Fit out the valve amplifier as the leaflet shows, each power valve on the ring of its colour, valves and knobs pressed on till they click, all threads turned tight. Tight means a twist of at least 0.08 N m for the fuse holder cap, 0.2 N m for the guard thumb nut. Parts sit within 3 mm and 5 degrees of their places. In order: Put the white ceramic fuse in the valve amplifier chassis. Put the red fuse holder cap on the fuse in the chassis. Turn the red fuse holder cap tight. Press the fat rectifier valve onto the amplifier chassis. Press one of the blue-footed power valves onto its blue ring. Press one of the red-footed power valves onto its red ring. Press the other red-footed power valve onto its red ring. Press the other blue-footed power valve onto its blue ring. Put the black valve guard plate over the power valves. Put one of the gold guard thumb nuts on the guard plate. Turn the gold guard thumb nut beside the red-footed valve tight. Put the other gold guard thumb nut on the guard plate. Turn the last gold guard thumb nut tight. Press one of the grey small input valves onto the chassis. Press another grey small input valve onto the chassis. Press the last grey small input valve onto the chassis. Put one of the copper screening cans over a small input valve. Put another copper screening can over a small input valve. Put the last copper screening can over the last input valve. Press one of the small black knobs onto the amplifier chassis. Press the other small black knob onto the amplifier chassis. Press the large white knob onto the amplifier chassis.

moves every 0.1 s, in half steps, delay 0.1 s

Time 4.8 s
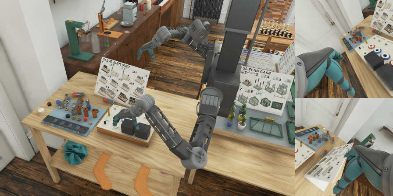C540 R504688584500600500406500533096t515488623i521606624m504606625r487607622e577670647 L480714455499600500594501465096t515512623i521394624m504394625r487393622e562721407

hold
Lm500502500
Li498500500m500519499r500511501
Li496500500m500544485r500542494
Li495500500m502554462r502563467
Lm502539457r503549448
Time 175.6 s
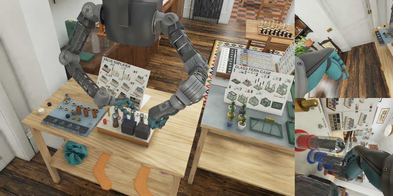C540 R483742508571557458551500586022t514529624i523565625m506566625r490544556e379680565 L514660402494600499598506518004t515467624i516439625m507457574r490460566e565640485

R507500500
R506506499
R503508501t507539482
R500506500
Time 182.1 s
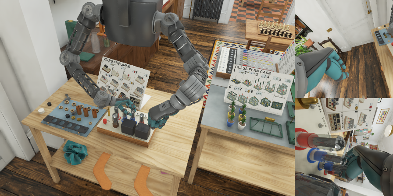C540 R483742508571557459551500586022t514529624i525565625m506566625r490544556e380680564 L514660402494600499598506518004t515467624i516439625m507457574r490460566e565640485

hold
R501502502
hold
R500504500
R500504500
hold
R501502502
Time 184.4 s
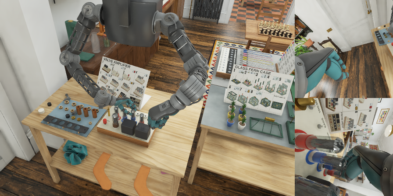C540 R483742509571557459551500586022t515528624i523565625m506566625r490544556e380681565 L514660402494600499598506518004t515467624i516439625m507457574r490460566e565640485

R503502498
R501504497
R500504500
hold
R498504501
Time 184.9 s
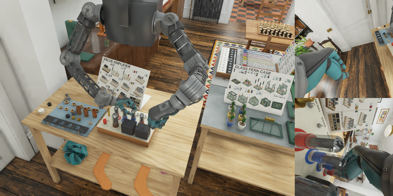C540 R484742509571557459551500586022t515528624i523565625m506566625r490544556e380681565 L514660402494600499598506518004t515467624i516439625m507457574r490460566e565640485

R498502501
R500500500
R502500499
R503498498
R502496496
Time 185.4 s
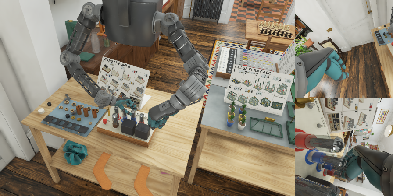C540 R484742509571557459551500586022t515528624i523565625m506566625r490544556e380681565 L514660402494600499598506518004t515467624i516439625m507457574r490460566e565640485

R502498496
R502502499
R501504502
R498504501
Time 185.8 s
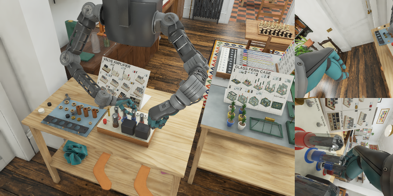C540 R485741508571557459551500586022t515528624i523565625m506566625r490544556e381681565 L514660402494600499598506518004t515467624i516439625m507457574r490460566e565640485

R498504501
hold
R498504501
R499502498
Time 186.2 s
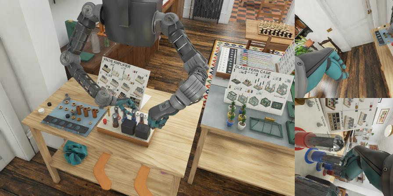C540 R485742508571557459551500586022t515528624i523565625m506566625r490544556e381681565 L514660402494600499598506518004t515467624i516439625m507457574r490460566e565640485

R498500497
R501500497
R501498497
R500498496
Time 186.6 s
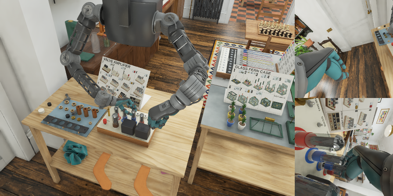C540 R484742508571557459551500586022t515528624i523565625m506566625r490544556e381681565 L514660402494600499598506518004t515467624i516439625m507457574r490460566e565640485

hold
R499502498
R501504502
R501504502
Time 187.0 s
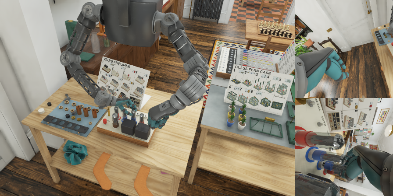C540 R484742508571557459551500586022t515528624i523565625m506566625r490544556e381681564 L514660402494600499598506518004t515467624i516439625m507457574r490460566e565640485

R500502500
R499504498
R500504500
R500502500
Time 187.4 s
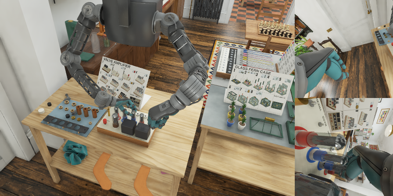C540 R484742508571557459551500586022t515528624i523565625m507566625r490544556e381681564 L514660402494600499598506518004t515467624i516439625m507457574r490460566e565640485

R500502500
R500504500
R500504500
R500504500
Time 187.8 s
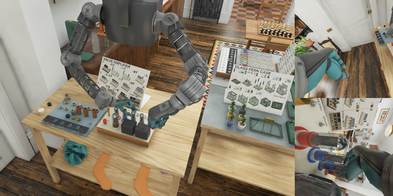C540 R484743508571557459551500586022t515528624i523565625m507566625r490544556e382681565 L514660402494600499598506518004t515467624i516439625m507457574r490460566e565640485

hold
R500502500
R500504500
hold
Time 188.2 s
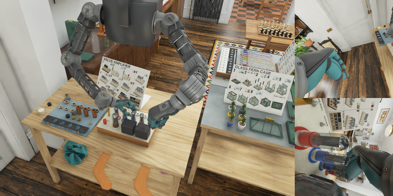C540 R484744508571557459551500586022t515528624i523565625m507566625r490544556e382682565 L514660402494600499598506518004t515467624i516439625m507457574r490460566e565640485

R500506500
hold
R500504500
hold
R500502500
R500502500502500499500
R500500500500500500500
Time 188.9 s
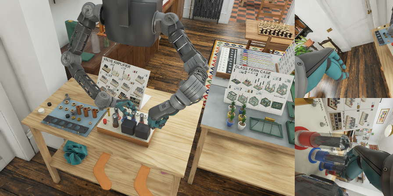C540 R484744508571557459551500586022t514528624i523565625m506566625r490544556e382682565 L514660402494600499598506518004t515467624i516439625m507457574r490460566e565640485

hold
hold
hold
hold
hold
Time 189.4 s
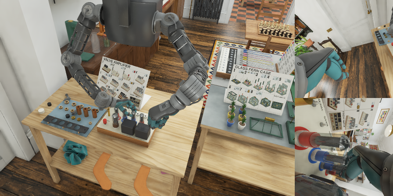C540 R484744508571557459551500586022t514528624i523565625m507566625r490544556e382682565 L514660402494600499598506518004t515467624i516439625m507457574r490460566e565640485

hold
R500502500499500498500
R498506501
R498510501
R497512502
R497514502
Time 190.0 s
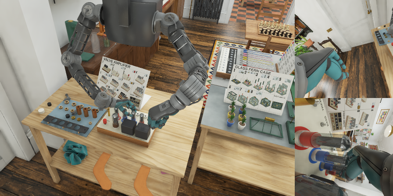C540 R484744508572556459550499586022t514528624i523565625m506566625r490544556e382682565 L514660402494600499598506518004t515467624i516439625m507457574r490460566e565640485

R497518502t507540481i498481493
R497522502
R496524505i498480493
R493526504
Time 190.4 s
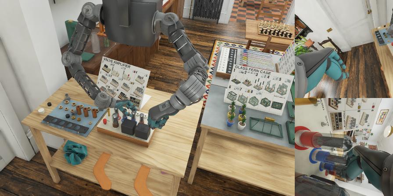C540 R484745508572555459550499586022t512529624i523565625m506566625r490544556e383682566 L514660402494600499598506518004t515467624i516439625m507457574r490460566e565640485

R502500499500500500500
hold
R502502499499500503500
R502502499
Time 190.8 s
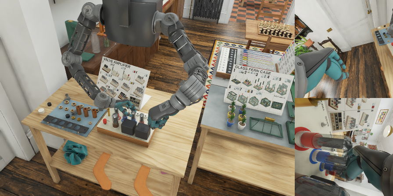C540 R484744508572555458551499586022t513529624i524565625m507566625r490544556e382683566 L514660402494600499598506518004t515467624i516439625m507457574r490460566e565641485

Rt506539481
hold
R500500500
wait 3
Rt504531488i498484495m499485494
Rt501511497i499495498m500495498
Rt500499500i500501500m500501500
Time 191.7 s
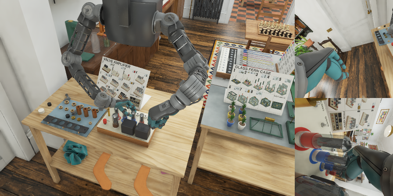C540 R484744508572556458551499586022t513528624i525565625m507566625r490544556e382682566 L514660402494600499598506518004t515467624i516439625m507457574r490460566e565640485

Rt500497500i500503500m500503500
Rt500496500i500505500m500505500
Rt501491500i499509500m500508500r500498504
Rt501494500i499506500m500505500r500497506
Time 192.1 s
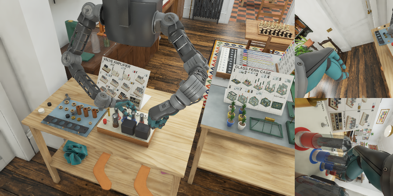C540 R484744508572556458551499586031t513524624i524570625m507571625r490543556e382682566 L514660402494600499598506518004t515467624i516439625m507457574r490460566e565640485

Rt501497500i500502500m499501500r500497507
Ri500499500r500499505
Rt501501500r500500504
hold
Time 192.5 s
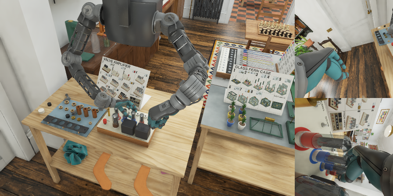C540 R484744508572556458551499586039t514519624i524574625m506574625r490540564e382682566 L514660402494600499598506518004t515467624i516439625m507457574r490460566e565640485

hold
R500496500
R502488499
R500474500
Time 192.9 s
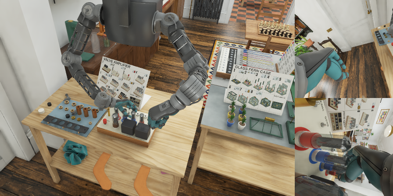C540 R484744508572556458551499586038t515520624i524573625m506574625r490540566e382682566 L514660402494600499598506518004t515467624i516439625m507457574r490460566e565640485

R500460500
R500442500
R501426497
R499424498e470474488
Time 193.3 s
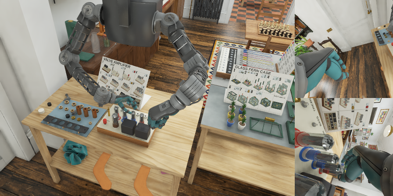C540 R484734508572556458551500586038t515520624i524573625m506574625r490540566e379680566 L514660402494600499598506518004t515467624i516439625m507457574r490460566e565640485

R500432500
R500448500
R503464501
R501482502
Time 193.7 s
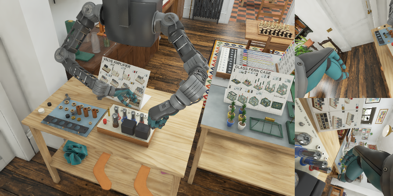C540 R484721508571556458551500586038t515520624i524573625m506574625r490540566e374676564 L514660402494600499598506518004t515467624i516439625m507457574r490460566e565640485

hold
hold
hold
B500500503
B500500514
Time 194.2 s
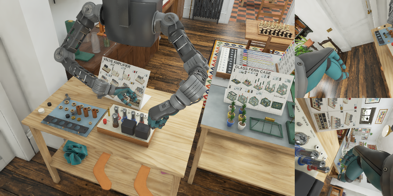C540 R484720508572556458551500586038t515520624i524573625m506574625r490540566e373675564 L514660402494600499598506518004t515467624i516439625m507457574r490460566e565640485

B500499529
R502500499 B500498544
B499498556
B499498565
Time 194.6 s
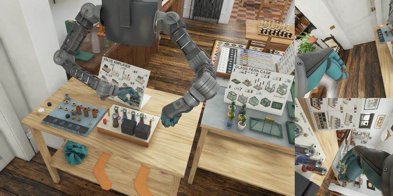C540 R491720509575556465542500591038t515520624i524573625m506574625r490540566e375675556 L531660406494600499596506528004t515467624i516439625m507457574r490460566e572640492

B500497572
B500497575
B499497575
B499498570
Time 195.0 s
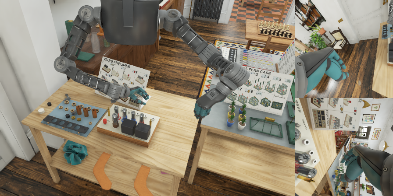C540 R506720513581556482522500597038t515520624i524573625m506574625r490540566e382675536 L566660422494600497588506547004t515467624i516439625m507457574r490460566e588640513

B499498563
B499498552
B500498540
B500499525
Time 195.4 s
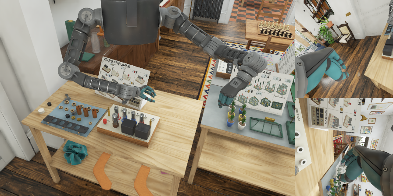C540 R517720520583556496505499600038t515520624i524573625m506574625r490540566e392675519 L593660440495600496579506561004t515467624i516439625m507457574r490460566e599641535

hold
hold
hold
hold
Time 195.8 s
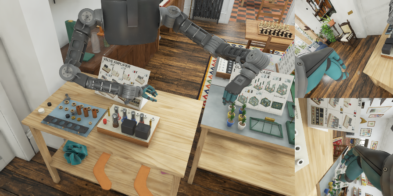C540 R519720521583556498502500600038t515520624i524573625m506574625r490540566e395675516 L597660443495600496577506564004t515467624i516439625m507457574r490460566e601640540

hold
R482504501499500503500t500493500i500507500m500507500
R462508502499502505500t500485500i500515500m500515500
R437514500499504510500
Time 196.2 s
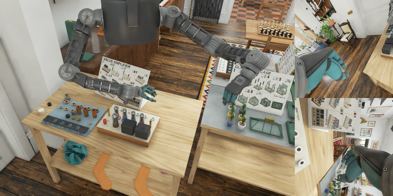C540 R517720521582557498503500600046t515516624i524578625m506578625r490540566e394675516 L597660443495600496577506564004t515467624i516439625m507457574r490460566e601640540

R416518496502506515500
R395522492502506520500
R381526491502506522500e417456517
R374528491503506524500e418450518
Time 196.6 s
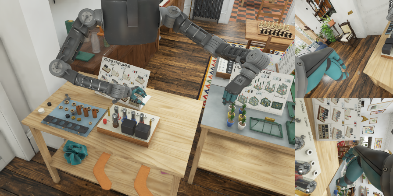C540 R498725520575566495507500600068t515505624i524588625m506588625r490540566e381671519 L597660443495600496577506564004t515467624i516439625m507457574r490460566e601640540

R373526489503508524500e424450524
R374528491504508523500e429452530
R374528491504506523500e437452530
R375528488504506523500e443450529
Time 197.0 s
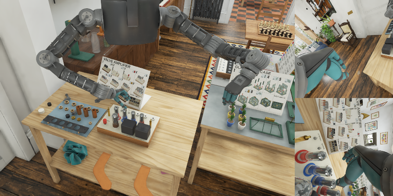C540 R471731518562578493512500599068t515505624i524588625m506589625r490540566e365660524 L597660443495600496577506564004t515467624i516439625m507457574r490460566e601640540

R375526488503508524500
R374528491505508525500
R374528491505506525500
R375528488505506525500
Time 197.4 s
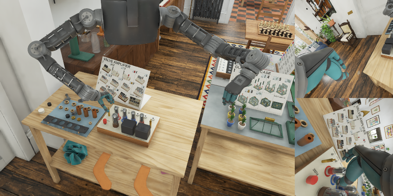C540 R444737516548587492518499598068t515505624i524588625m506589625r490540566e353650530 L597660443495600496577506564004t515467624i516439625m507457574r490460566e601640540

R375528488504508523500
R375530488504508523500
R376528490507506524500
R376528490507506524500
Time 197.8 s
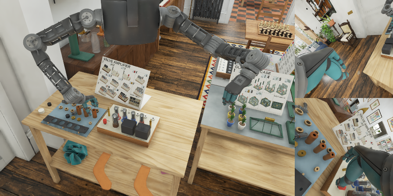C540 R417744513532594493523499597068t515505624i524588625m506589625r490540566e347642536 L597660443495600496577506564004t515467624i516439625m507457574r490460566e601640540

R375528488507508524500
R373530489507508524500
R376530490507508524500e497490499
R383534490506506522500
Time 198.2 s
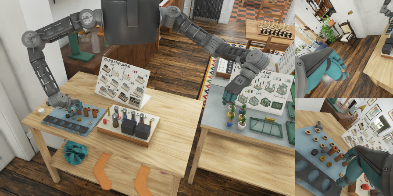C540 R390750511516599497528498596068t515505624i524588625m506589625r490540566e345639539 L597660443495600496577506564004t515467624i516439625m507457574r490460566e601640540

R393536489505506520500
R417542493505504516500
R441542495503502512500
R468536498502502508500
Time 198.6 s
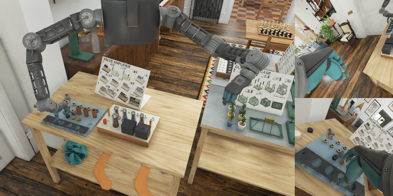C540 R369758509504600501532498595068t515505624i524588625m506589625r490540566e346641537 L597660443495600496577506564004t515467624i516439625m507457574r490460566e601640540

R487528498
hold
R500504500
R500500500
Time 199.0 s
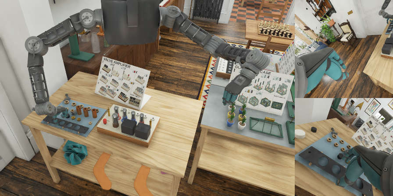C540 R366763509501600502533498594068t515505624i524588625m506589625r490540566e349645536 L597660443495600496577506564004t515467624i516439625m507457574r490460566e601640540

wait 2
R501506502
R500512504
R501520506500498500500
R503526505
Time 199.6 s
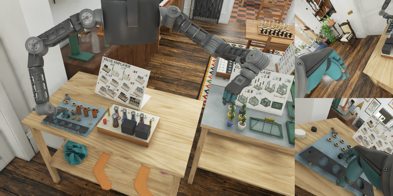C540 R366764509501600502533498594068t515505624i524588625m506589625r490540566e349646536 L597660443495600496577506564004t515467624i516439625m507457574r490460566e601640540

R502530503
R501530502
R498524501
R500514500
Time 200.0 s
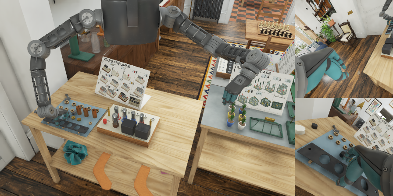C540 R366770510501600502532498595068t515505624i524588625m506589625r490540566e351650535 L597660443495600496577506564004t515467624i516439625m507457574r490460566e601640540

R500506500
hold
hold
hold
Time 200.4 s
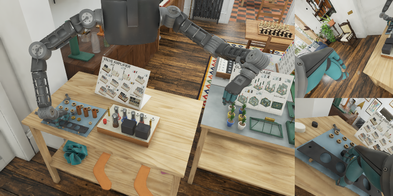C540 R366772510501600502532498595068t515505624i524588625m506589625r490540566e352652534 L597660443495600496577506564004t515467624i516439625m507457574r490460566e601640540

hold
R500502500502500499500
R500504500
R500506500
R500506500
R500506500
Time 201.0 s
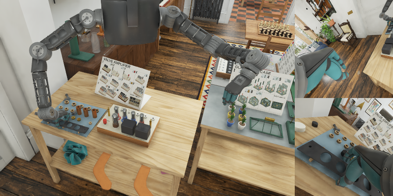C540 R366773510502600502532497595068t515505624i524588625m506589625r490540566e353653534 L597660443495600496577506564004t515467624i516439625m507457574r490460566e601640540

R500506500
hold
R500500500
hold
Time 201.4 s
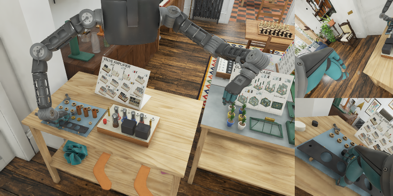C540 R366773510502600503532497595068t515505624i524588625m506589625r490540566e353653534 L597660443495600496577506564004t515467624i516439625m507457574r490460566e601640540

hold
Rm501500500
hold
hold
R498494501
R498490501
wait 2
